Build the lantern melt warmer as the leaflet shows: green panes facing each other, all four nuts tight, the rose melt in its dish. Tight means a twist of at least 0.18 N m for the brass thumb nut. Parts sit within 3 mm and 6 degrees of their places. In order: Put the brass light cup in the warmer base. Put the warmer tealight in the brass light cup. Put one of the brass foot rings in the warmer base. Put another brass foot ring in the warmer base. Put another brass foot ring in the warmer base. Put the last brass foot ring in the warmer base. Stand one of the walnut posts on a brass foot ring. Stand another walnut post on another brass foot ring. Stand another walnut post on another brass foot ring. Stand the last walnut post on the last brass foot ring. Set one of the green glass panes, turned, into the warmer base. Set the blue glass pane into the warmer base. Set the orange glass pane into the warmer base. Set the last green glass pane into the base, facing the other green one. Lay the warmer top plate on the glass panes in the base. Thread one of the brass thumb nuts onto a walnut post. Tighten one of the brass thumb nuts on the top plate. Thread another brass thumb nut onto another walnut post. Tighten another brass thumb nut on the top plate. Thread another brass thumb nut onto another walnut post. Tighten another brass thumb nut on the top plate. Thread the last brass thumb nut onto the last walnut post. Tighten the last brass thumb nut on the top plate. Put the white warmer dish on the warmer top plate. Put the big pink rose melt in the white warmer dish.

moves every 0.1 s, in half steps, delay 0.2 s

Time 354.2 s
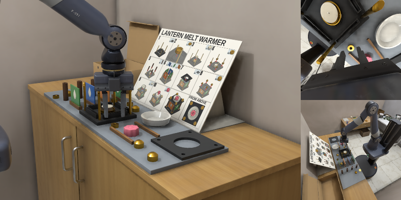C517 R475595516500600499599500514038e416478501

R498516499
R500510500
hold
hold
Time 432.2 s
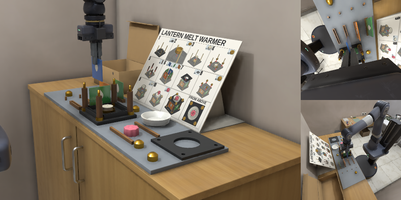C517 R461560563500600501584500554003e400473511

R561498452
R537506470
R520510484
R508506492
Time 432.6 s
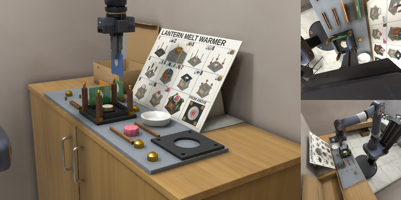C517 R477557551499600500584501554003e406474509

hold
hold
hold
R500518500
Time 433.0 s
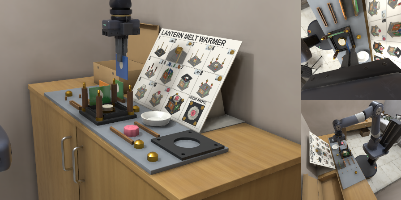C517 R478558549499600500584500554003e407475509

R500542500
R500560500
R498570499498498499500
R498574499
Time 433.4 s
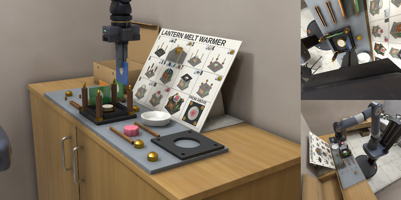C517 R479566550499600500584500554003e409476510

R498566499
R499546497
R499528497
R501520498
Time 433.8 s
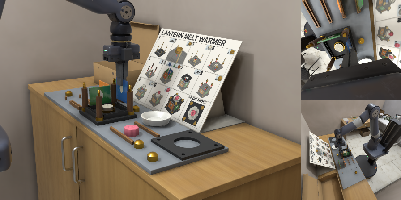C517 R478580550499600499584501554003e414479513

R501520498
R499516497
R498512499501500498514
R500504500500500500506
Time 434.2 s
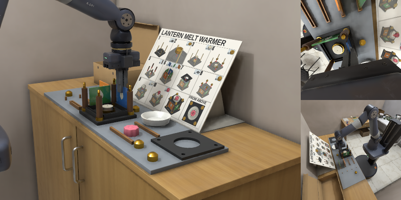C517 R478584549499600499584501554003e416480514

hold
hold
hold
hold
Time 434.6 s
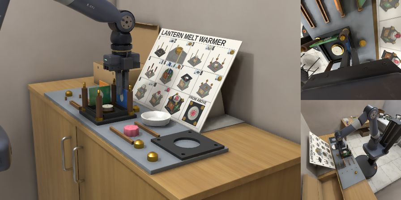C517 R478585550499600499584501554008e416480514

R499478497
R496454498
R494442504
R489442515501500498512
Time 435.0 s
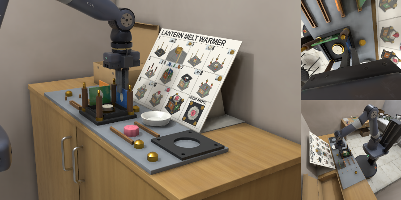C517 R478581550499600499584501554008e414479513

R472456547
R451472579
R438492600
R437508604502500501500
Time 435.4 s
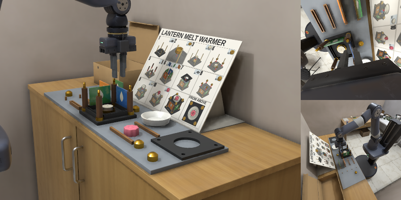C517 R472571560500600499584500554020e409477515

R446520586
R464524559
R480524533
R490518513
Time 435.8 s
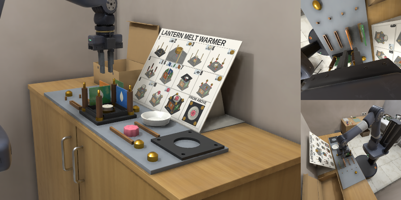C517 R461575578500600499584500554020e407479524

R497510503
hold
hold
hold
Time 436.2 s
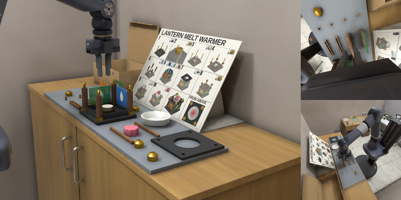C517 R460577581500600500584500554020e407480525

R499498497
hold
R499498497
R500498496
hold
R499498497
hold
R499502497
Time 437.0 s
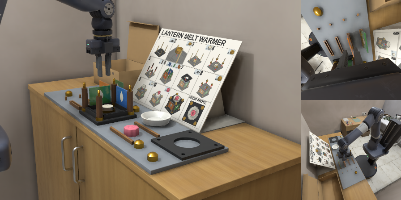C517 R460577580500600500584500554020e407480525

R499520497
R499538497
R498542499
R498536499
R499526497
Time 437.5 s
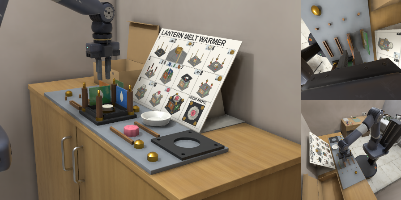C517 R460583580500600500584500554020e409482527

R501516498
hold
hold
R499498497500500500480
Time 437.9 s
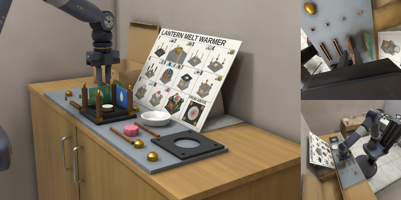C517 R460588580500600500584500554020e410483528

hold
hold
hold
hold
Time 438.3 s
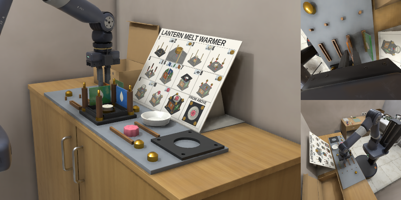C517 R460588580500600500584500554005e410483528

hold
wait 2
R499480497
R500456496
R499424487
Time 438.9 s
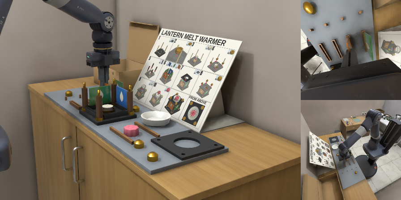C517 R460588580500600500584500554003e410483528

R496402472
R493400445
R491412418
R490430396
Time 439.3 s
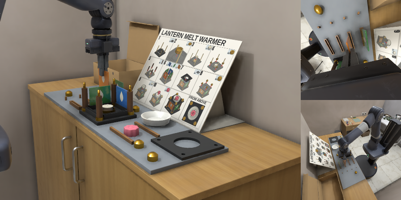C517 R460574578500600500584500554003e405478522

R488448384500500500500
R487468382
R488482384
R491496407
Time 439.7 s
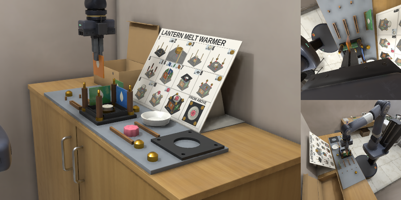C517 R457557554500600501584499554003e392469503

R493504434
R497510460
R499510478
R500506489
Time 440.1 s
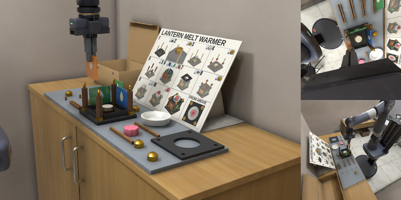C517 R455556537500600501584499554003e386467497

hold
hold
hold
hold
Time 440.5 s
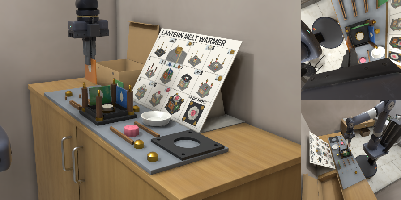C517 R456557535500600500584500554003e386467497

hold
R500500500
hold
R500500500
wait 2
R501520498
R501542498
R500560500
R500570500
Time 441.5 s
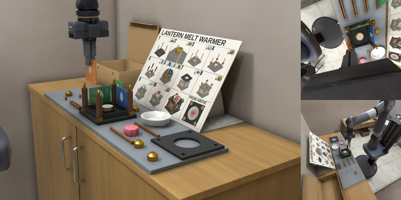C517 R456561535500600500584500554003e388468498

R500574500499500502500
R500566500
R498546499
R498528499
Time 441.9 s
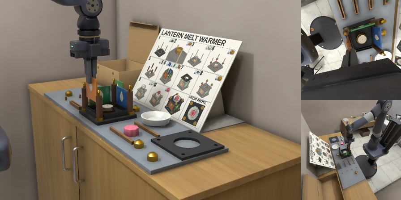C517 R456576535499600500584501554003e395470502

R499520497
R501520498
R500516500
R500512500500500500515
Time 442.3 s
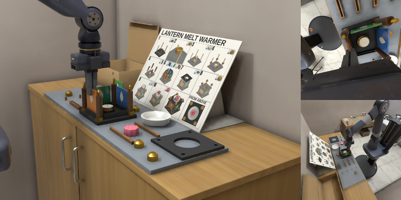C517 R456582535499600500584501554003e397470503

R500506500500500500506
hold
hold
hold
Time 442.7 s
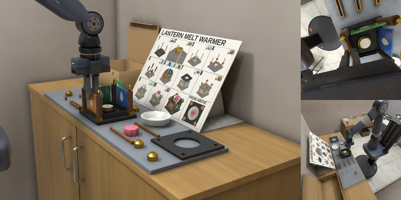C517 R456585535499600500584501554008e399471504

hold
hold
R499480497
R501460498
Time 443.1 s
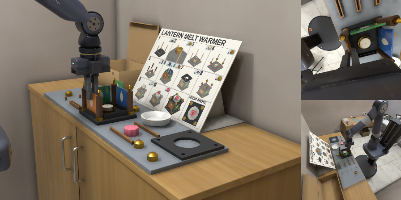C517 R456585535499600500584501554008e399471504

R500448500
R501446507
R509456534
R520470565500500500512
